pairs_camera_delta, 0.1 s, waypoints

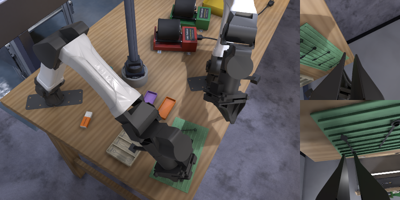R 71 218 692, 55 68 49, 39 -73 57, 14. L 235 55 709, -11 94 33, 47 34 -81, 15. Camera 708, 1 -61 -79

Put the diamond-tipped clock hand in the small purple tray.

R: position x=+5 y=+1 z=+8 rotation rx=+0.4 ry=-0.1 rz=-0.2 | L: position x=+1 y=-1 z=-1 rotation rx=+0.0 ry=+0.1 rz=+0.0
